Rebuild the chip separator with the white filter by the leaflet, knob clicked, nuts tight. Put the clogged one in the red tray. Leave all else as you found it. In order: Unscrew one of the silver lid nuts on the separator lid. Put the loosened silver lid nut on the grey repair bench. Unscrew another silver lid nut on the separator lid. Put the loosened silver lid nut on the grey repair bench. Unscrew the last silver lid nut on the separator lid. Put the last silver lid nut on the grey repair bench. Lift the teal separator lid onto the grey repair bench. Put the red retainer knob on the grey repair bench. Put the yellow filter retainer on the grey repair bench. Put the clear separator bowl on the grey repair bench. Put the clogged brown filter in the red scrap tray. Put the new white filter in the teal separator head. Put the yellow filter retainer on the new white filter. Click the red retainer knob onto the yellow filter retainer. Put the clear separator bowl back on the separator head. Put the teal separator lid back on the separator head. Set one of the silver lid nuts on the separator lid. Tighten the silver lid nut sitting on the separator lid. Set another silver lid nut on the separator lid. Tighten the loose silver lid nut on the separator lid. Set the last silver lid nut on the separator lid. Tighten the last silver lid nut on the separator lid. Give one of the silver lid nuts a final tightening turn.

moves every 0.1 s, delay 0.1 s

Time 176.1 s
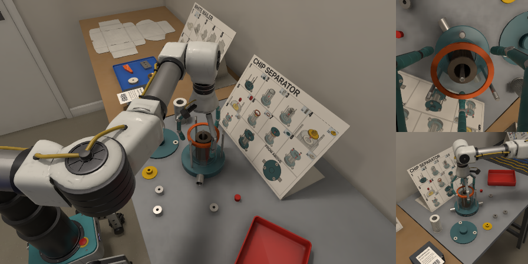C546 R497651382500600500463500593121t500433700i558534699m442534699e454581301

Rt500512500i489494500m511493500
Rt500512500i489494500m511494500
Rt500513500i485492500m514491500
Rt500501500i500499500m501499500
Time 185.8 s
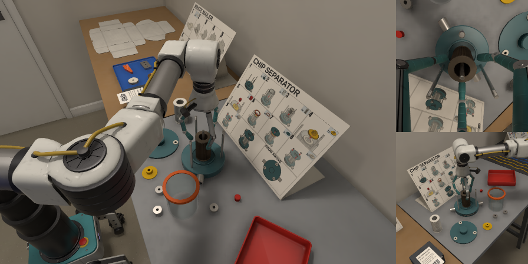C546 R497650382500600500463500593058t500465699i531518699m469518699e454579301

Rt500503500i498499500m502498500
Rt500500501i500500501m500500501
Rt500515497i480489495m520488495
Rt500532490i460477484m540477484
Rt500537487i455474479m545474479
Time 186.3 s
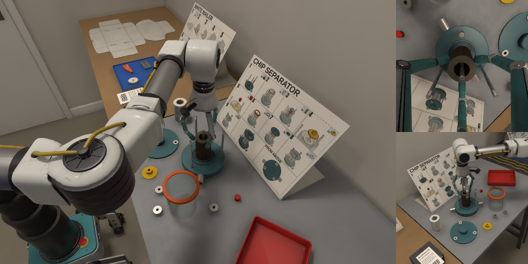C546 R497650382500600500463500593048t500469699i526515699m474515699e454579301

R499495501t500530490i462478484m537478484
R499490501t500524493i468480488m531480488
R499482501t500519495i473482490m527482490
R498473500t500517495i475484491m525484491
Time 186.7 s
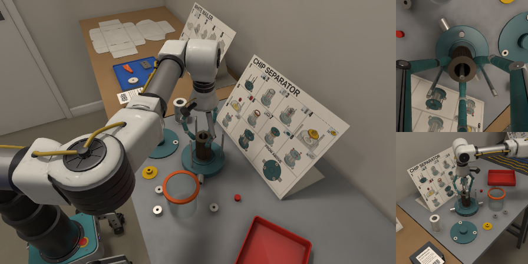C546 R497649382500600500463500593047t500470698i526516699m475516699e454578301

R498457500t500517496i476485492m523485492
R498442500m524485492
R498431501t500520495i473484490m527484490e498469504
R498427501e497467508
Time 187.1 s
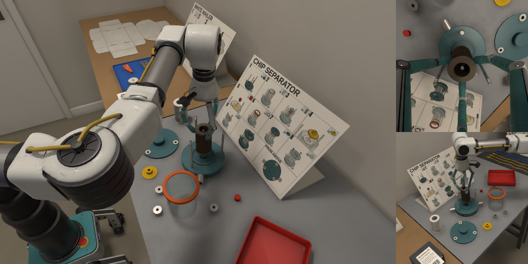C546 R498633382500600500463500593047t500469698i526516699m475515699e454572302

R498432501e496467508
R498442500
R498461501500499500500
R498478500
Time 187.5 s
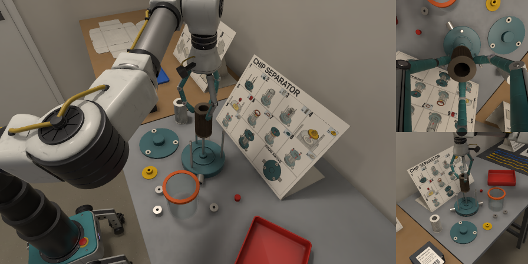C546 R497616382500600500463500593047t500469698i526516698m475515699e453563304

hold
hold
hold
hold
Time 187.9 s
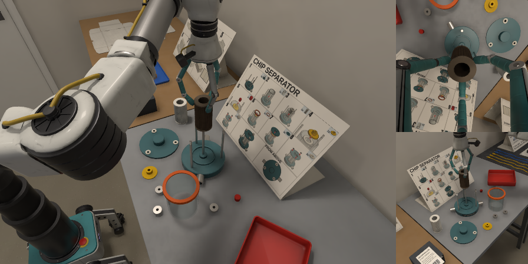C546 R497613382500600500462500593047t500469698i526516698m475515699e453562304

R505499484
R513499467
R521500448
R525500437
R526504433e493507458
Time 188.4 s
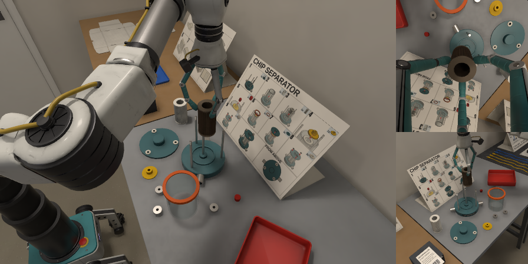C546 R502613372500600500462500593047t500469698i526516698m475515699e452563296

R527508432e492506460
R526515433
R526521434
R525527435
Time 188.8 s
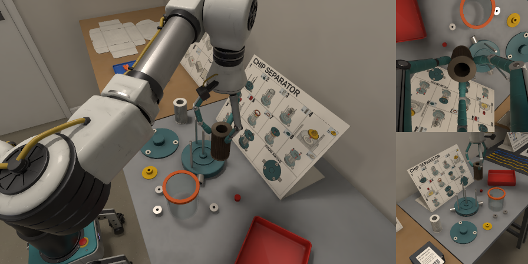C546 R511616351500600501462499593047t500469698i526516698m475515699e449566283

R525529436
R525531436
R525531437e492515477
R525532437e492514480
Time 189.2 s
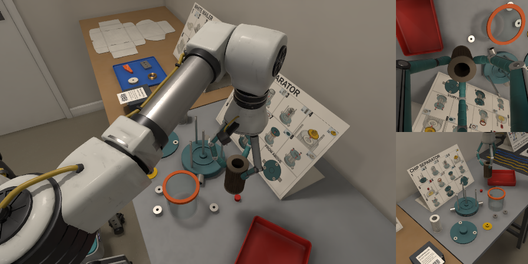C546 R519626330500600501462499593047t500469698i526516698m475515699e447572274

R525532437e492512483
R524532437e495513488
R524531439e496510492
R520527447e499510497
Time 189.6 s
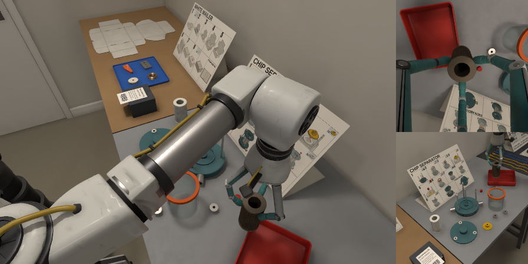C546 R529638308499600501462499593047t500469698i526516698m475515699e445575269

R516521457
R510512472
Rt500519496i473483490m527483490
hold
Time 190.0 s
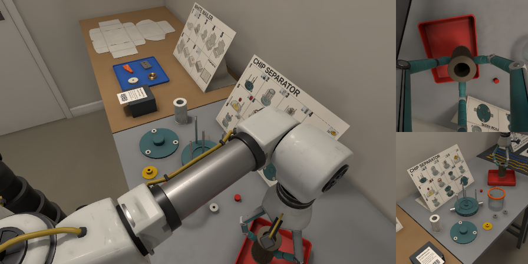C546 R533644297500600501462499593047t500469698i526515698m475515699e445577269

hold
hold
Ri474485491m526484490
R498500500
R498507499t500519496m525485491
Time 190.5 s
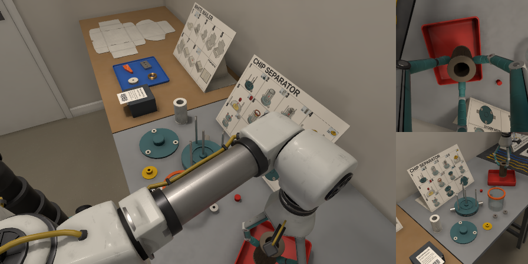C546 R534644296500600500462500593047t500469698i526515698m475515698e445577269

R498516498
R498523498
R499525498
R498522499
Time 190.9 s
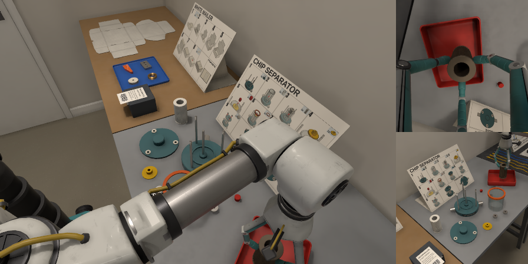C546 R534650296500600500462500593047t500469699i526515698m475515698e444580268

R498518500t500518496i475485492
R498513501
R498509501i476486492m524485492
R498505501
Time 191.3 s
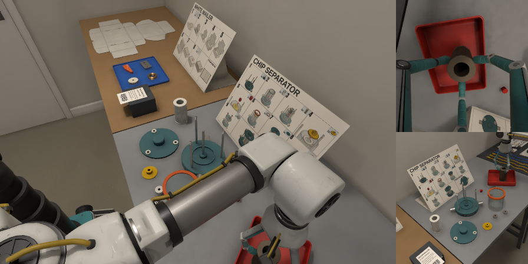C546 R534655295500600500462500593047t500469699i526515698m475515698e444582268

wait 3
Rt500509499i488493497m512493497
Rt500501500i500500501m500500501
Rt500499500i501500500m499500500
Rt500499500i501501500m499501500
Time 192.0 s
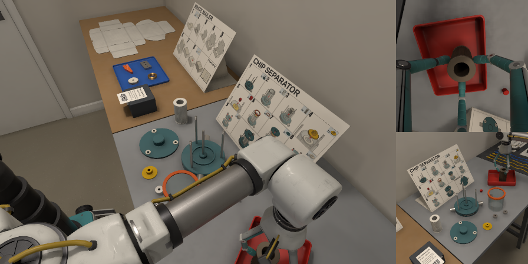C546 R534657295500600500462500593052t500466699i528516699m472516699e444582268

Rt500498499i501501499m499501499
Rt500497500i502501500m498501500
Rt500491500i508504500m492505500
Rt500493501
Ri506504501m494504501
hold
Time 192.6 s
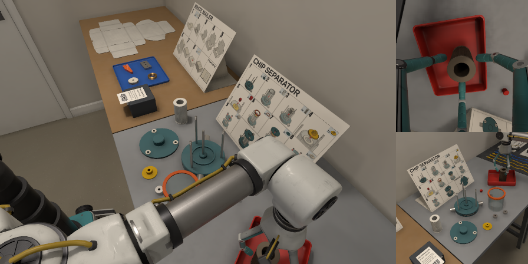C546 R534657295500600500462500593068t500458699i535520699m465520699e444582268

R498493501m499500500
R498483501
R495471507
R490460519m499500500
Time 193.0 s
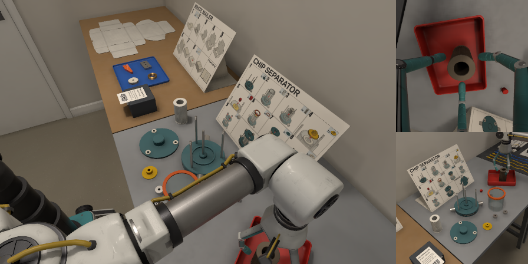C546 R534653296500600500462500593071t500458699i537521700m464521699e444581268

R483459535e501485503
R477465551e503486506
R473472562
R470478567
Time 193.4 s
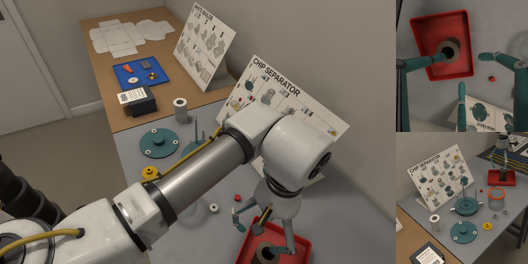C546 R527641311501600500462500593071t500458699i537521700m463521699e444577268

R469480569
R469480570
R469480570e510492524
R469480571e511491528
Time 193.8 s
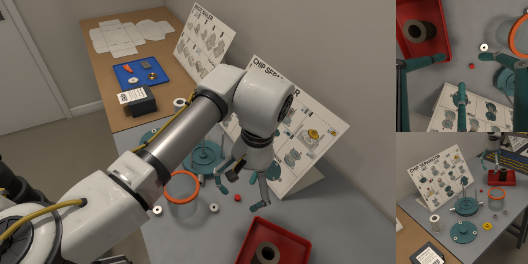C546 R519636330501600500462500593071t500458699i537521700m463521699e447575274

R469482570e511490530
R468485570
R468489571
R468492572
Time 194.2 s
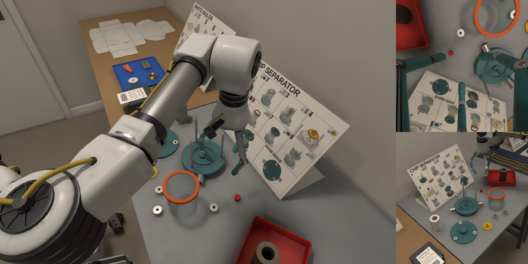C546 R510632352500600500462500593071t500458699i537521700m463521699e450572283

R469494572e510496542
R468497572e509495545
R468498572
R468499572
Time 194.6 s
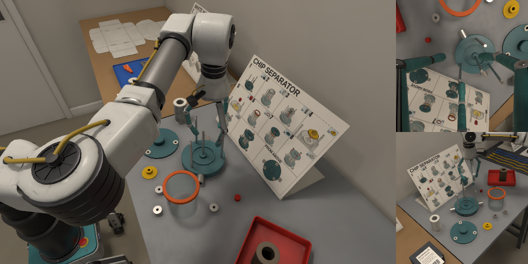C546 R499630378500600500462500593071t500458699i537521700m463521699e453570297

R468499571
R469499571
R468500571e499497554
R468502572
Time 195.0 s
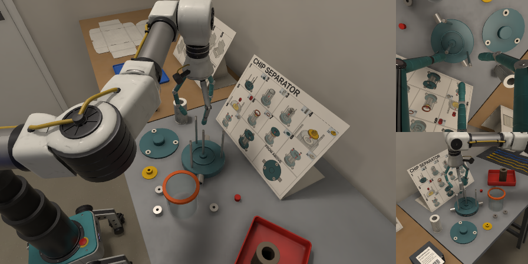C546 R491631397500600500462500593071t500458699i537521700m463521699e454570314

R469508571
R470517569
R471527565
R472534561
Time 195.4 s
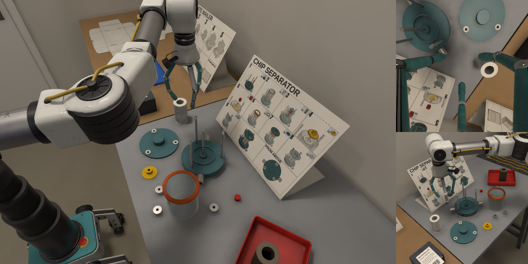C546 R482635419500600500462500593071t500458699i537521700m463521699e452572333

R476537554e487518547
R480535544
R486527531
R491516517
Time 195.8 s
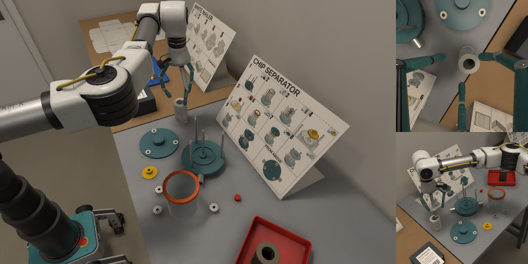C546 R476646434500600499462500593071t500458699i537521700m463521699e448577346

hold
hold
hold
hold
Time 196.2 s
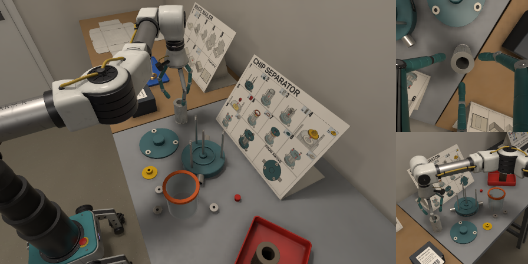C546 R475648436500600500462500593071t500458699i537521700m463521699e447578348

R498507502
R498515502
R498521502
R498521501
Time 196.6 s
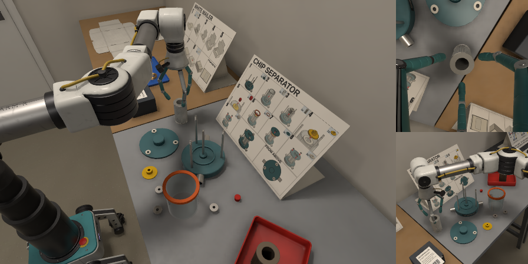C546 R475652436500600500462500593071t500458699i537521700m463521699e447580348

R499517501
R498513501
R498509501
hold
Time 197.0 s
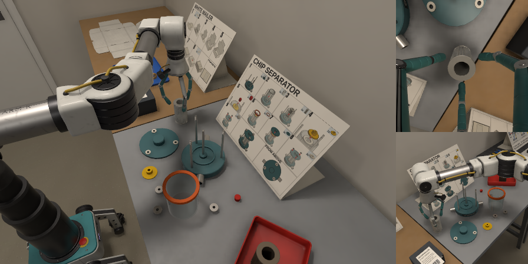C546 R475657437500600500462500593071t500458699i537521700m463521699e447583348

hold
R499499500
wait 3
Rt500503500i497498500m502499500
Rt500508500i493496500m507496500
Rt500501500i498499500m502499500
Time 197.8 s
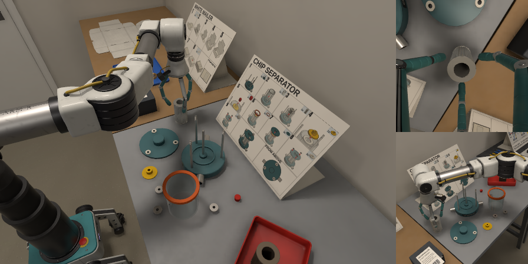C546 R475658437500600500462500593068t500460699i535520700m464520699e447583348

Rt500512498i484491497m516491497
Rt500502500i498499500m502499500
Rt500504500i497498500m504498500
Rt500509499i488493498m512493498
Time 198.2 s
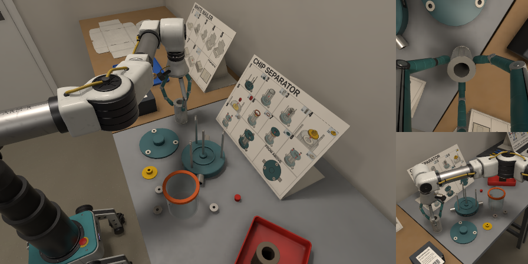C546 R475658437500600500462500593053t500466699i528516699m472516699e447583348

Rt500524493i469482489m530483490
R498498500t500536487i455474479m544475480
R498493500t500529491i462478484m537479485
R498487500t500522494i469480488m531482488
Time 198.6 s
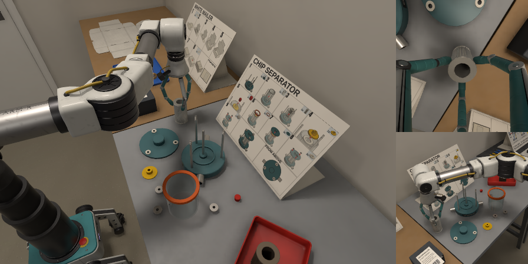C546 R475657436500600500462500593047t500471698i525517699m474515699e447583348

R499479500t500518496i473481490m527484491
R498476501t500516497i476483492m525486492
R498480501t500515497i477485493m523487493
Rt500515497i478487493m521488494
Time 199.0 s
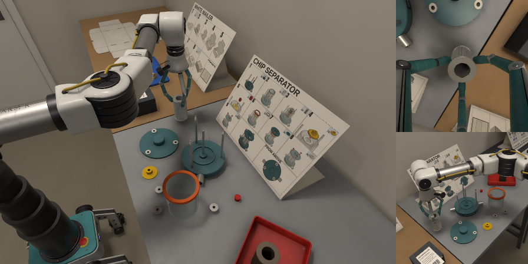C546 R475651437500600500462500593048t500469698i526515699m474515699e447580348

Rt500514497i480488494m519489494
Rt500513497i481488494m518490494
R499498500t500512498i482489495m518491495
hold
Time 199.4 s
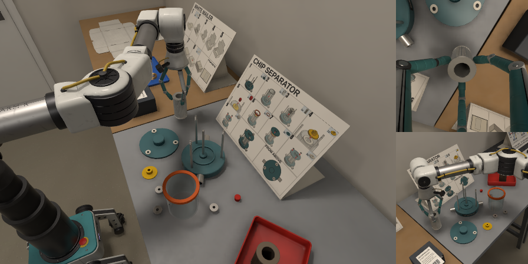C546 R475650437500600500462500593048t500469699i526516699m474515699e447580348

Rt500512497
Rt500512497m517491495
R500492496i483490495m516492495e501494497
R503479489e503487489
R507464480t500513497i481489494m518491495
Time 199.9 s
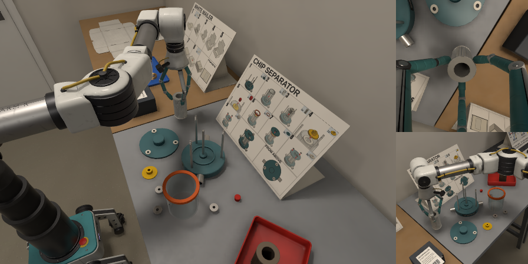C546 R475649436500600500462500593048t500469699i526515699m474515699e448578347

R509452472i480488494m519490495
R512445468t500514497m520490494
R512442466
R513441465t500513497m519490494
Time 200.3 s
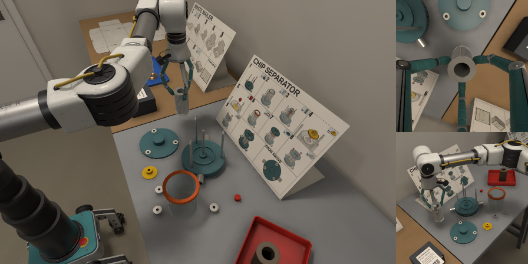C546 R479633426500600501462500593048t500469699i526515699m474515699e450571339

R513442464i481488494e503472476
R515447459e503473472
R518455453e503479465
R520467446e504485459
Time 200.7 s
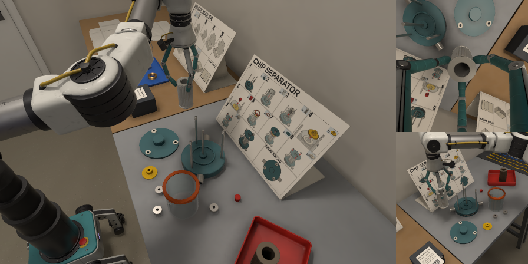C546 R484616414500600500462500593048t500469699i527515699m474515699e451562329

R523479441t500514497i479488494
R524489439
R524495439
R521499445
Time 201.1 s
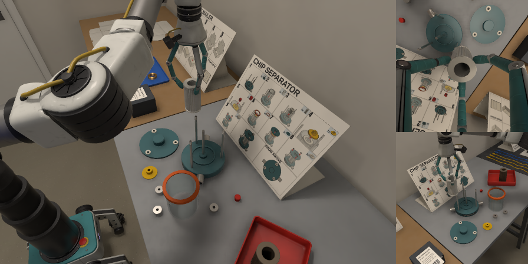C546 R492611395500600501462499593048t500469699i526515699m474515699e453561314

R517503455t500513497i480489494
R511505469
R505504483
R501501493
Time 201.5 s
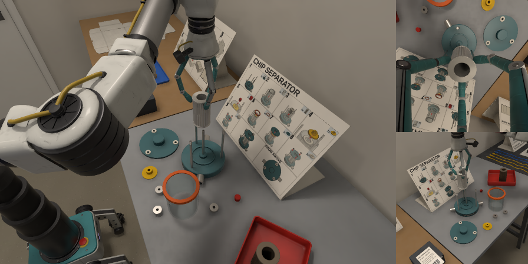C546 R497613383500600500462500593048t500469699i526515699m474515699e453563305

hold
hold
R499512501
R499528501e502513496
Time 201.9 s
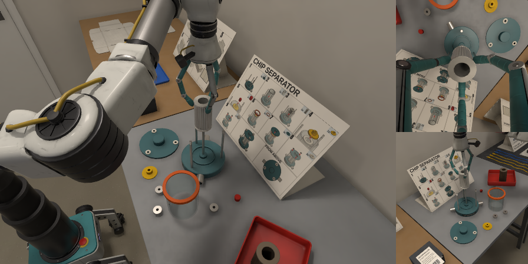C546 R497613382500600500462500593048t500469699i526515699m474515699e453564305

R499549501e502521492
R499562500
R499566500
R498564500
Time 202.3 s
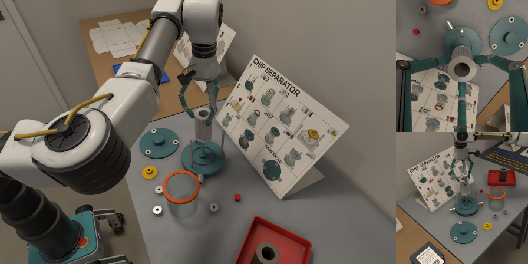C546 R497631382500600500462500593048t500469699i526515699m474515699e454571302

R499553501
R498541501
R498529501
R498520500
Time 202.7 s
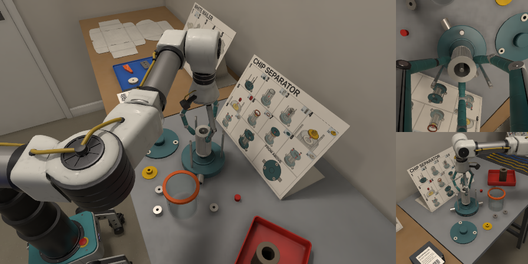C546 R497647383500600500462500593048t500469699i526515699m474515699e454579301

R498514500
R499509500
hold
hold
